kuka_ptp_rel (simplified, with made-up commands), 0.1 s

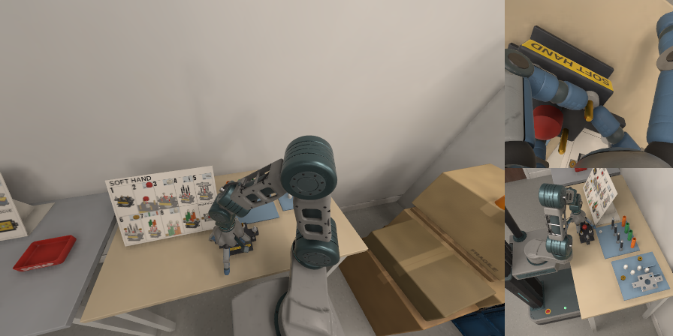R joints 24 -90 9 134 2 36 -13, 337 183 63, 3 0 -100, 22 98 1, 11, tips 0 -15 128, 98 0 156, 0 15 128, -98 0 156. Torso joints 587. Base. Camera 23 149 746, 74 -13 -67, -17 -99 0

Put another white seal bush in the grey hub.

GRIP(8.2)
SET_thumb({thumb_x 0.0, thumb_y -2.0, thumb_z 1.5})
SET_middle({middle_x 0.0, middle_y 3.0, middle_z 2.5})
